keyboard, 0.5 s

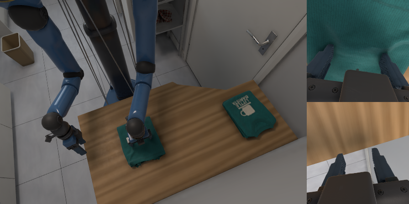R -386 896 190, 23 93 -27, 34 -34 -87, 55. L -108 964 239, 0 100 0, -93 0 -37, 94. Base. Camera 987, -4 90 43, 100 4 0

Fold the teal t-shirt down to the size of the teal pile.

L> a1 w4 e1
